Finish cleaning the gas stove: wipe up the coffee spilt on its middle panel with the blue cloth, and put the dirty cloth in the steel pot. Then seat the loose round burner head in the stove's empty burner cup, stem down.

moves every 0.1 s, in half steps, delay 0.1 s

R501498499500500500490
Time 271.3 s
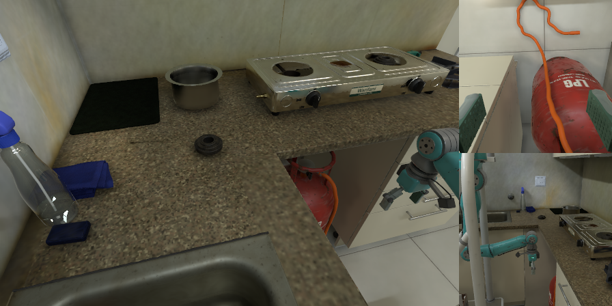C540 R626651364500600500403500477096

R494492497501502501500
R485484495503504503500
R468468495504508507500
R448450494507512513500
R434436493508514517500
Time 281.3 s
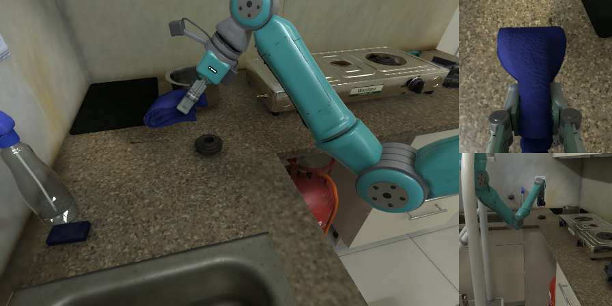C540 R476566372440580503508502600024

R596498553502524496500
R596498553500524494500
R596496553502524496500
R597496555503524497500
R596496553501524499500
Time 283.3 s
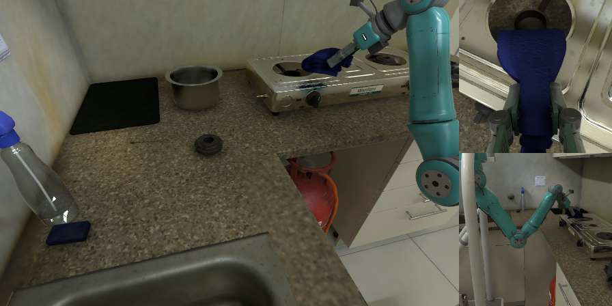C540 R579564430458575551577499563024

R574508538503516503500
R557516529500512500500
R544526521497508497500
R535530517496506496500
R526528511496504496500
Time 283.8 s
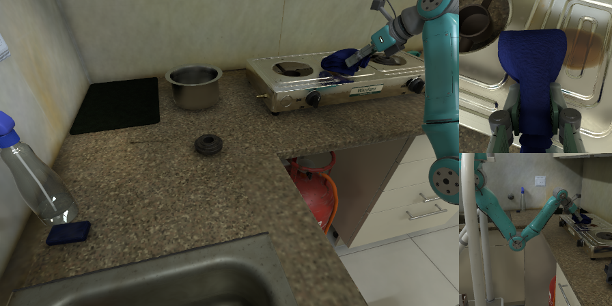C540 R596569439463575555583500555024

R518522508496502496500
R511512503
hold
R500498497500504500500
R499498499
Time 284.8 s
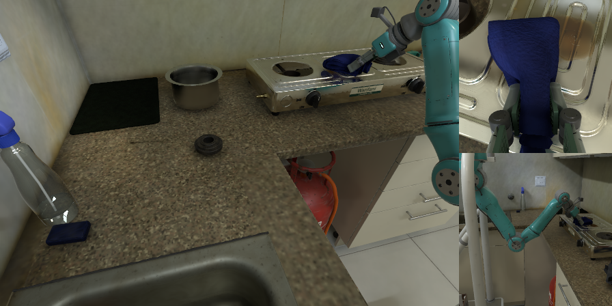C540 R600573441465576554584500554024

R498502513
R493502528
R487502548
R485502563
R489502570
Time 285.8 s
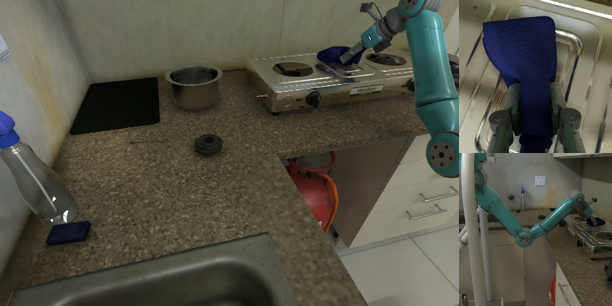C540 R603573462465576554584500555024

R533504442
R522504430
R513504428
R501504439
R484506468
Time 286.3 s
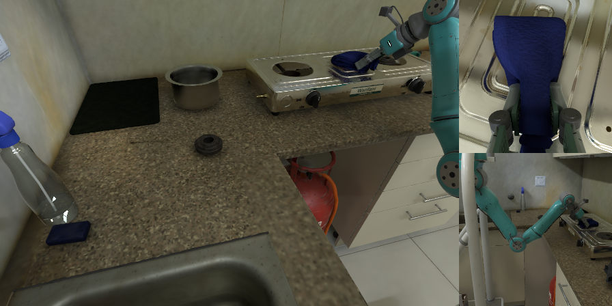C540 R609574446465576555584499554024

R472506502
R470504536
R475504559
R479504569
R482504566
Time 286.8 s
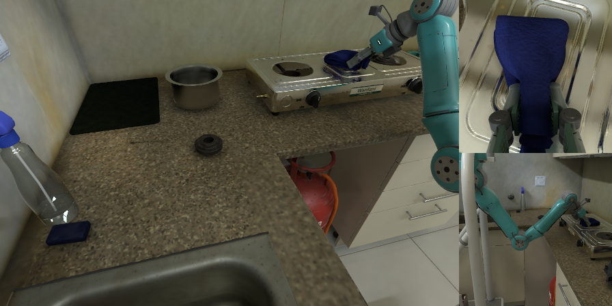C540 R603574453465577554584500554024

R488504549
R493504531
R497504514
hold
hold
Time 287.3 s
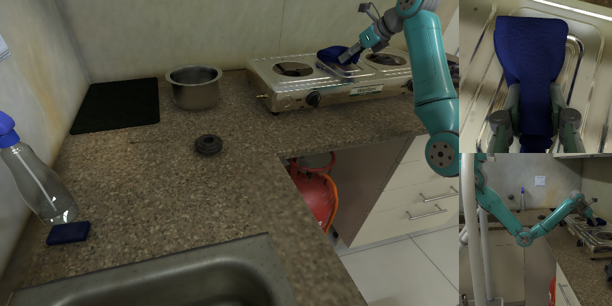C540 R600574463465576554584500554024

R493494498
R480482496500500500500
R458464490501498501500
R436452483503498503500
R414458478501494501500
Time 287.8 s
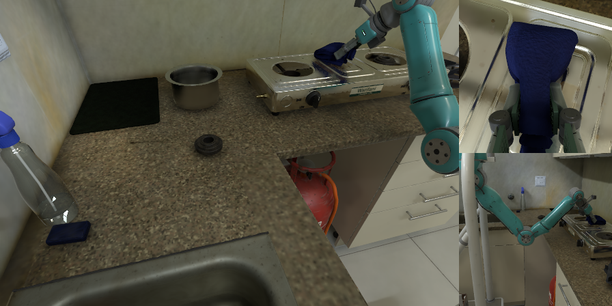C540 R593569461464576554583500555024

R403474475500488500500
R398484475499486499500
R395490475499484499500
R393494473499484499500
R395494472499484499500
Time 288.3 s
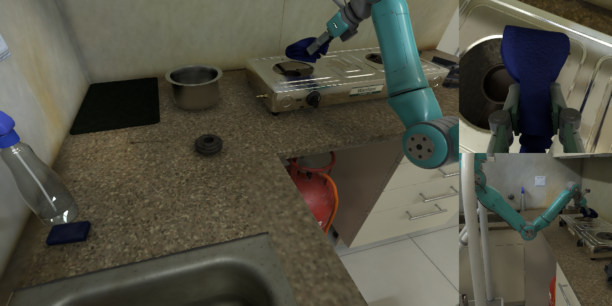C540 R566564456459577549576499565024

R396492473499484499500
R398494475499482499500
R396494473500482500500
R396494473499482501500
R396494473499482501500
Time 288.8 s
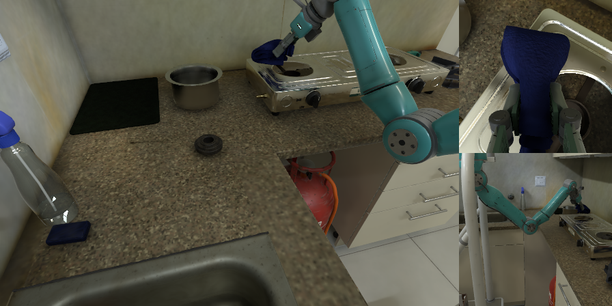C540 R537563449453578542566499575024

R396492473500482500500
R396492473500482500500
R396492473501482501500
R398494475500482503500
R398494475500484503500
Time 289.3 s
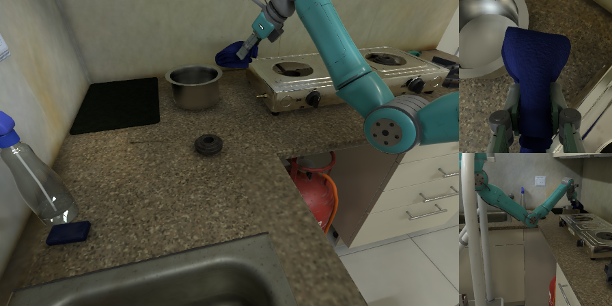C540 R507562442448579533553500585024

R405496477501486501500
R412500478501490501500
R419506480501494501500
R429506482501496501500
R448506485
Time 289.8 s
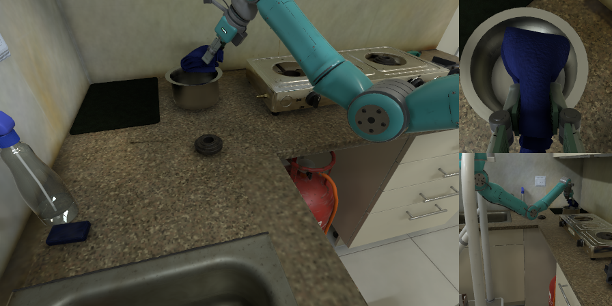C540 R482563437445578529546500589024

R468504492
R486500497
hold
hold
R503496497501496501500
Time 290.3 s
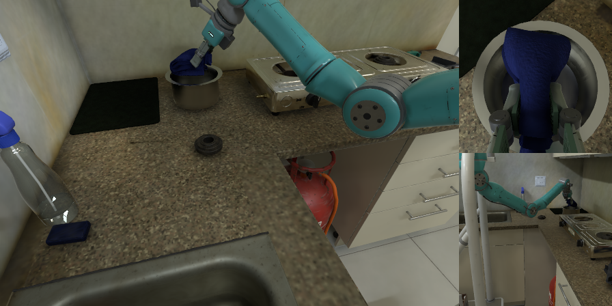C540 R475565435444578529546500589024

hold
hold
hold
R503506500497498497500
R501518501496498493500
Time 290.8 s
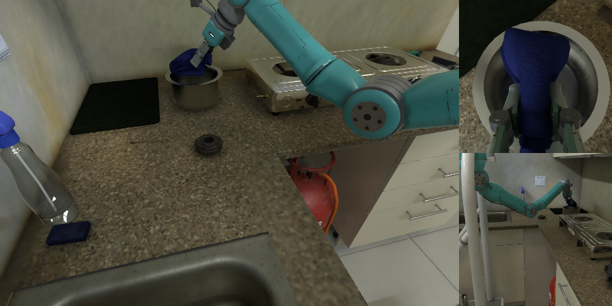C540 R475565435444578528545500589024

R501532501495498488500
R500544500493498487500
R499546501495498488500
R497540503
R497536503
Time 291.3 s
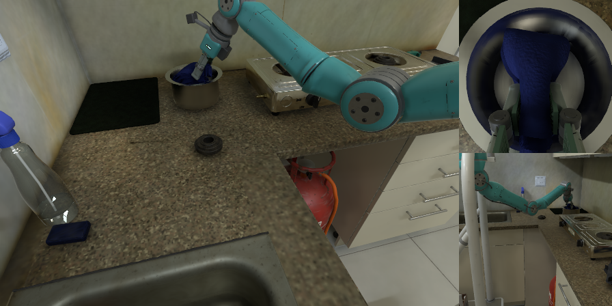C540 R475576436452584524544500590024

R499536501499500499500
R497528500
R499520499500500500534
R501510499
hold
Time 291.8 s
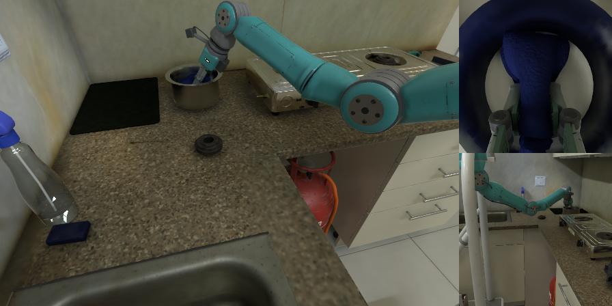C540 R474585437453585524545500589024

hold
hold
hold
hold
hold
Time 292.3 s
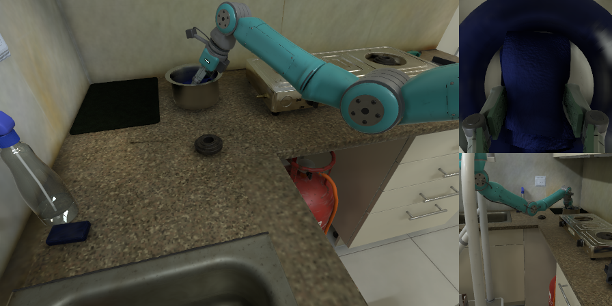C540 R474585437453585523545500589058

hold
hold
hold
hold
R503494497
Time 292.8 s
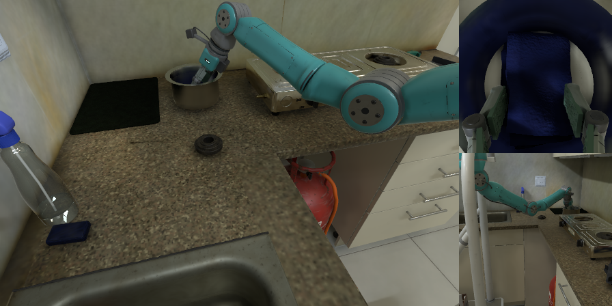C540 R474585437453585523545500589058

hold
hold
hold
hold
hold
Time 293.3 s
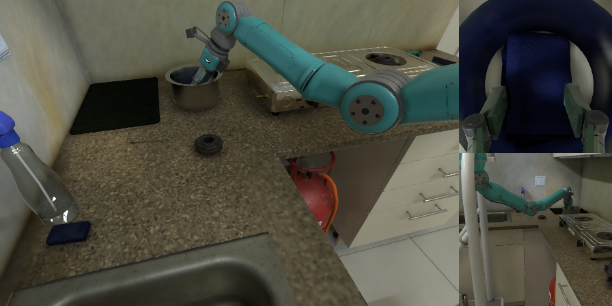C540 R474584437453585523545500589058

R506484497
R510468496
R516448494
R519434488
R522428482
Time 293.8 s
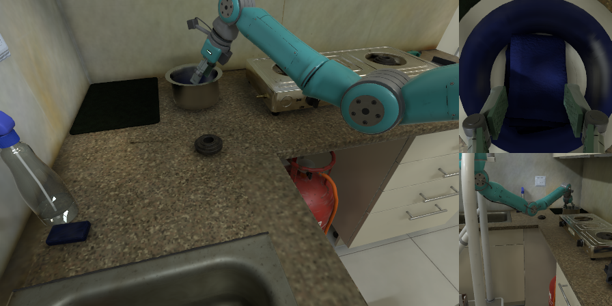C540 R476577436453585524545500589058

R521434472500498500538
R516456450500494500500
R513480425499490499500
R509498407499488496500
R507508398500488497500
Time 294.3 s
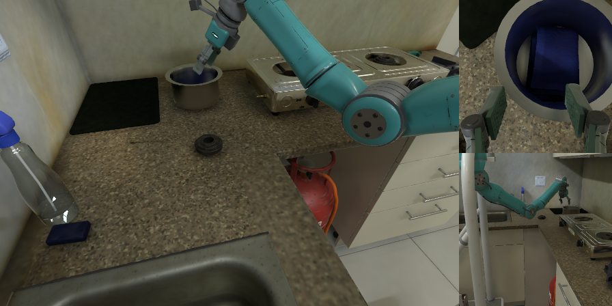C540 R480565423452585521540500592065

R505516394499488499500
R507522396497488497500
R505526403497488497500
R506530410499488499500
R506536415499488499500
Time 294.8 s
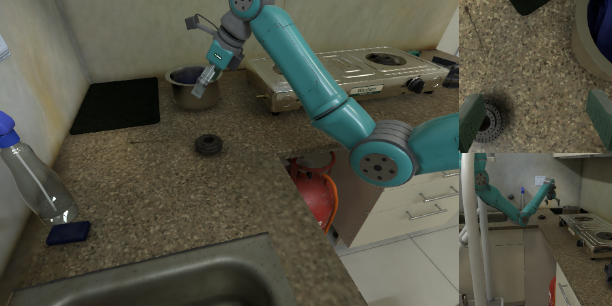C540 R481570396452586516530500595096

R504538420499490499500
R504538422499490499500
R505536432499490499500
R505528449
R503518468499496501500
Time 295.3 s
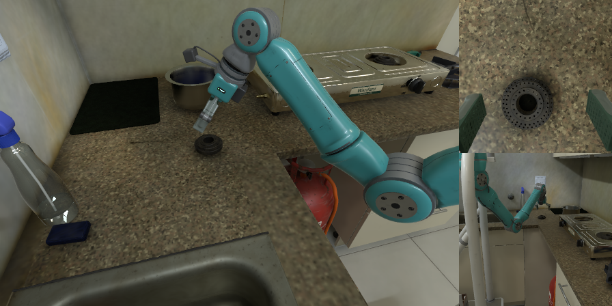C540 R482581376451587511521500598096

R503506483
hold
R501498499
hold
R501496499
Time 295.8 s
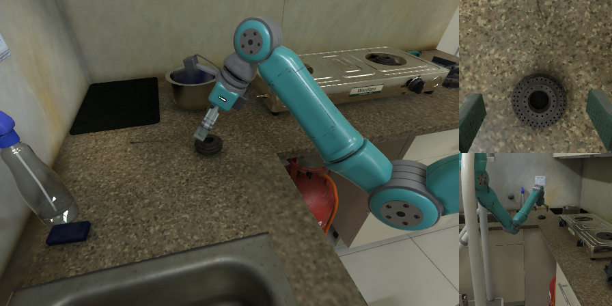C540 R482583373451586510520500598096

hold
R501502499
R501512499
R501524499
R503536500
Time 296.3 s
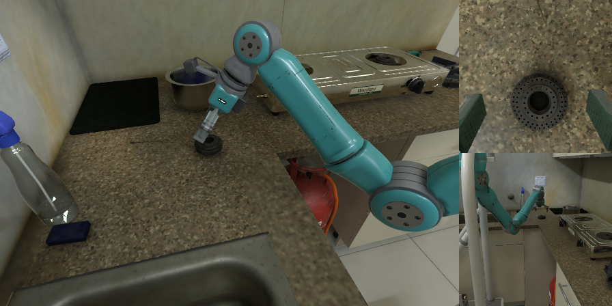C540 R482585373451587510520500598096

R504540499
R503538497
R501532499
R501524499
R501512499
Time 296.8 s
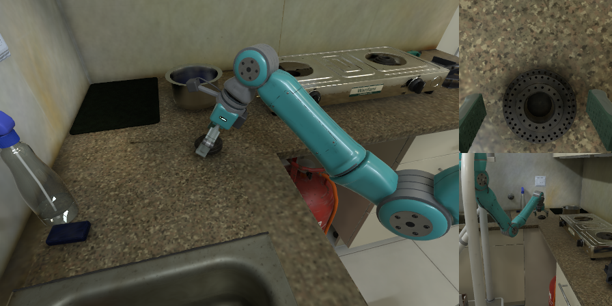C540 R482596373451587510520500598096

R501504499
hold
hold
R501496499500500500460
hold
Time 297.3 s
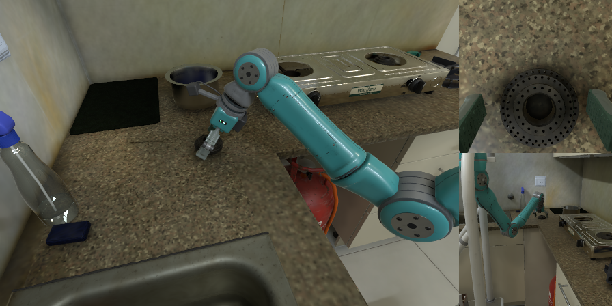C540 R482597373451587510520500598096

hold
hold
hold
hold
R503498497
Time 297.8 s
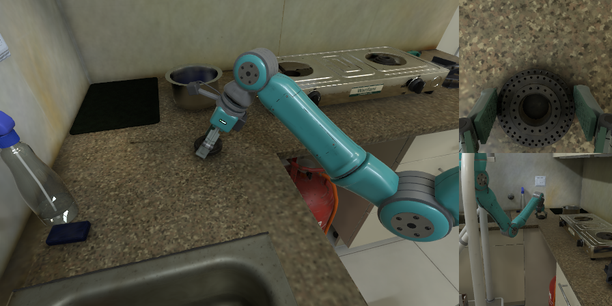C540 R482597373451587510520500598074

hold
hold
hold
R503484500
R503468500
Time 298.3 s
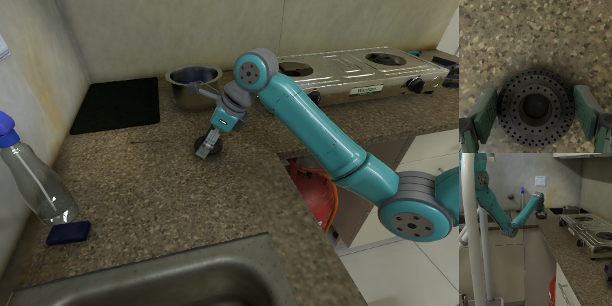C540 R483597373451587510520501598074

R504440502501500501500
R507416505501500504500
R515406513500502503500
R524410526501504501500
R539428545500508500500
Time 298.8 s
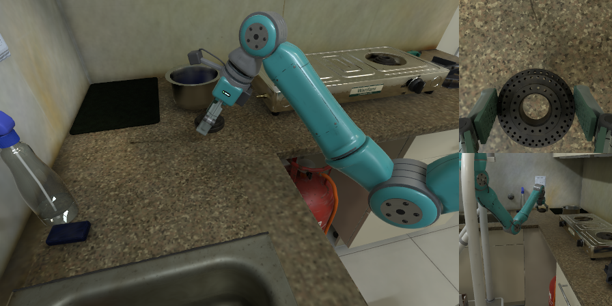C540 R485578376449585511521500598074

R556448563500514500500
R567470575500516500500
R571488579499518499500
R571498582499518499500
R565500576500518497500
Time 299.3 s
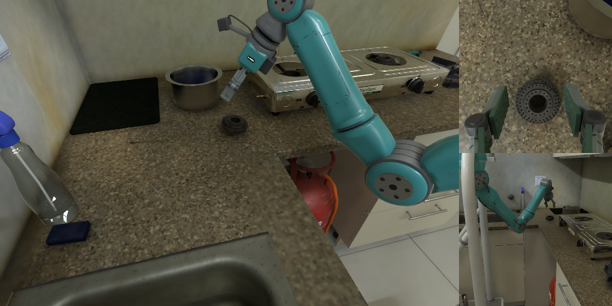C540 R501569395451586517535501594056

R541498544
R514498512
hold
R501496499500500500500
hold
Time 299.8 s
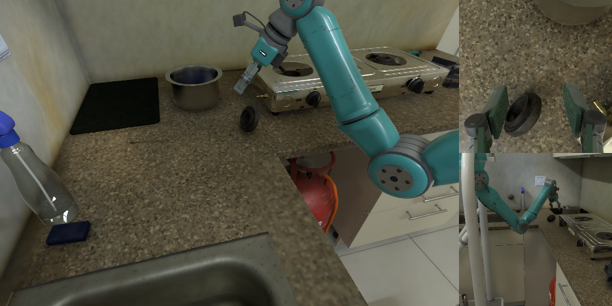C540 R508570403454586520540501592056

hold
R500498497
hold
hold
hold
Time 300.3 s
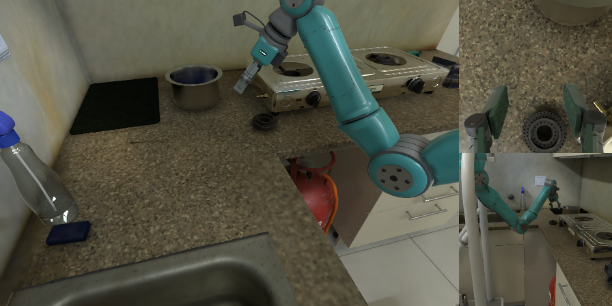C540 R508569403453586520540501592056

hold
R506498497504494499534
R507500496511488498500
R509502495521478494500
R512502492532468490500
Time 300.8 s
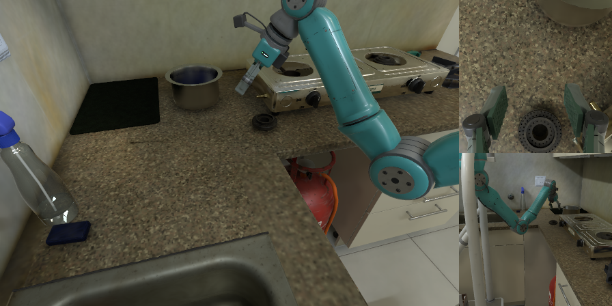C540 R509570403454586522534495594064

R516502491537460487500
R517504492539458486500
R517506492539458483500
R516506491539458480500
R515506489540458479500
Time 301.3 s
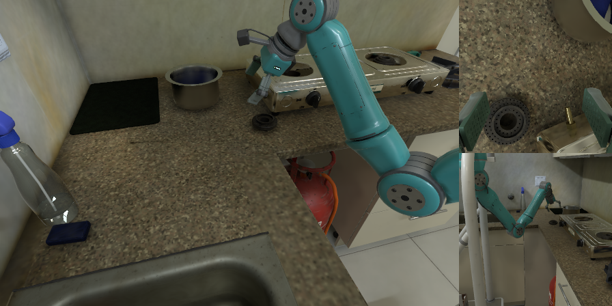C540 R512572401455582534494459591090

R517508489541458476500
R517508492539458475500
R517508492536460472500
R514510492535460470500
R514512492535460467500
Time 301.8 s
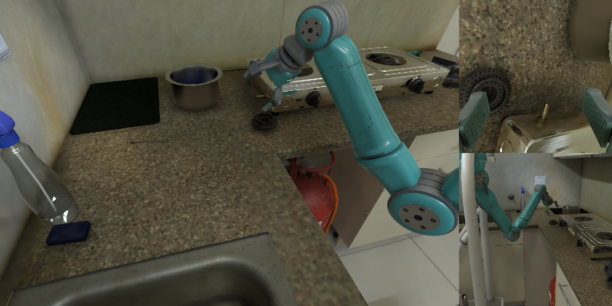C540 R517575399459579546450438560090

R516514494534462466500
R516516494532462464500
R514516492531462463500
R514516492530464461500
R514516495530464459500
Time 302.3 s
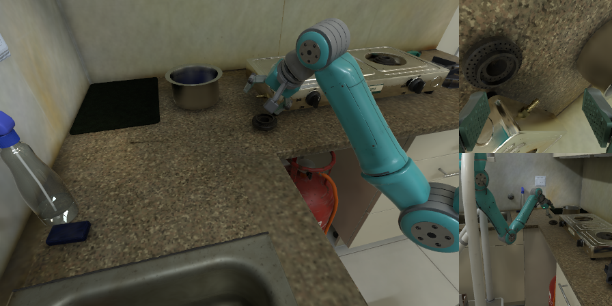C540 R520580397466576555415450517090

R514518495529464457500
R514520495527466459500
R513522496523468460500
R508528500518474467500
R504532504514480476500
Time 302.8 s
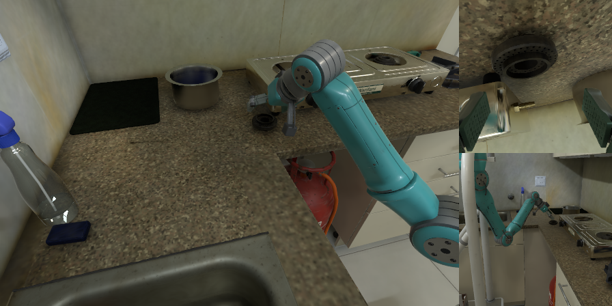C540 R524586396475573564403487478090

R500538508508486485500
R500538511505492490500
R500532511503494494500
R498524507502496496465
R500512503
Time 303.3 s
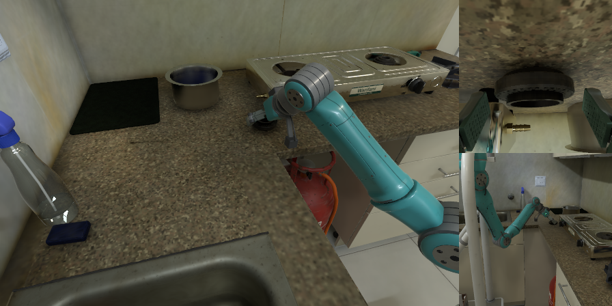C540 R523596399477572566405500467090

hold
hold
hold
hold
hold
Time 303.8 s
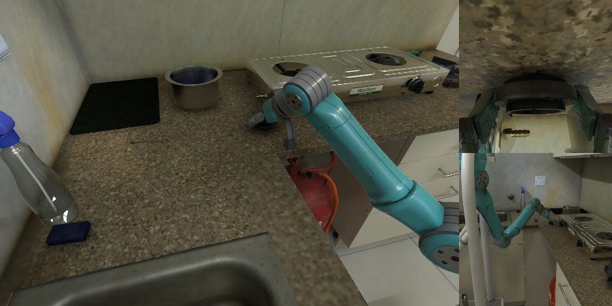C540 R523597400477572566406500467073

hold
R499486496500502503500
R497470494498506507500
R492450491494512514500
R488438487491516522500
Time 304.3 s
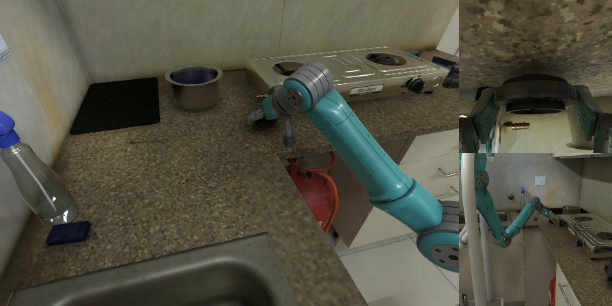C540 R522593399477572566405496470073

R482446487487522533500
R479464489483524543500
R478480491478524547500
R478492491477524549500
R478498491474524549500
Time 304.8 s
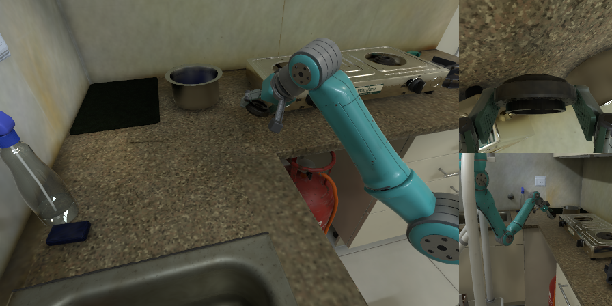C540 R517584396464571560409459495073

R478500491471522548500
R479498492471522548500
R479498492470522547500
R478498491467522547500
R478498491466522545500
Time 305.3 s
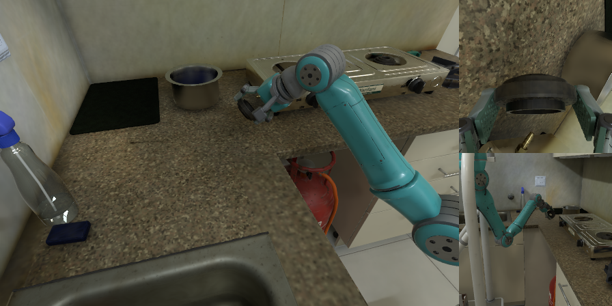C540 R510584394445566551438427529073

R479498492466520545500
R479498492464518544500
R478496491462518544500
R478496491460518542500
R479498492459516541500
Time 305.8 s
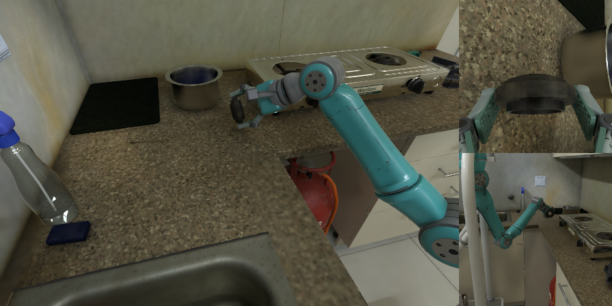C540 R503584392428556542480426564073

R479498492459514541500
R479498492457512539500
R479496489456512538500
R481498491453512538500
R479500492455510537500
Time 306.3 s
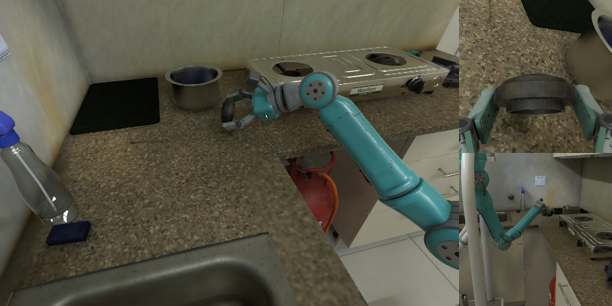C540 R497585390415542532513457589073

R483506494459508532500
R486514494464506526500
R493524495472504517500
R497528497481504512500
R500526497487504507500
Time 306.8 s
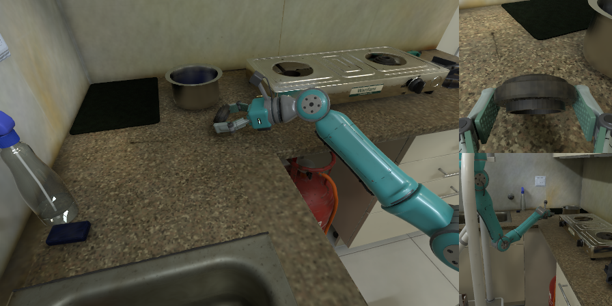C540 R493590390408530526525494597073

R500520497491502503523
R501510499
R501502499
hold
hold
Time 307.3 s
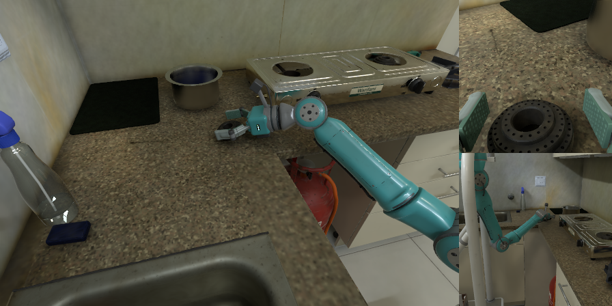C540 R493594389408529526527500596096

hold
hold
hold
hold
R503494497
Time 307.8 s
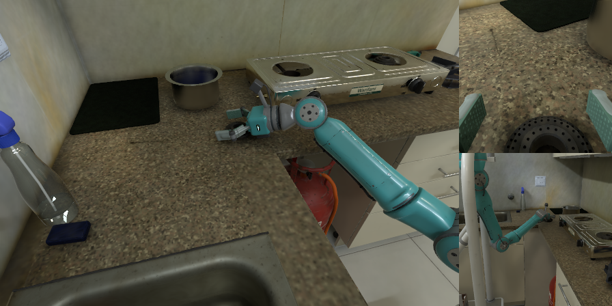C540 R492594389408529526527500596096

R503486497499500496500
R503474497496500490500
R506456497495500480500
R510446496493500469500
R513452496487502460500
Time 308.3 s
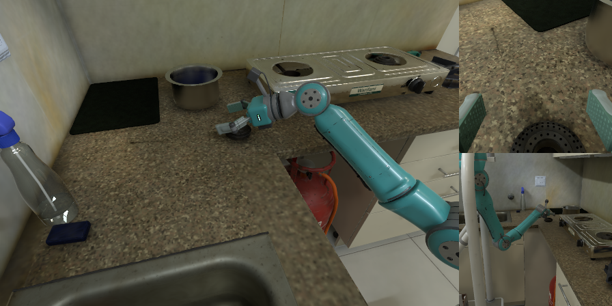C540 R493587389412540525527500596096

R516468496485504454500
R517486495485504451500
R519498494486504453500
R519502494486504456500
R516502494489504461500
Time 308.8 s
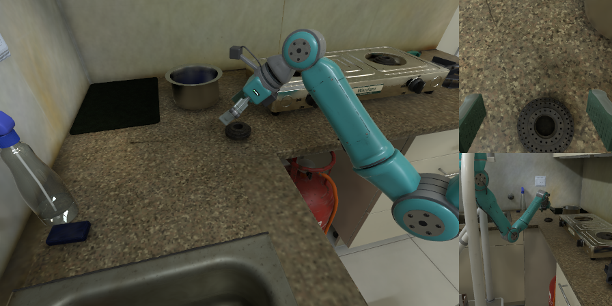C540 R498582388437575520530501595096

R512502495493502471500
R507500496495500483500
R504498499497500491500
hold
hold
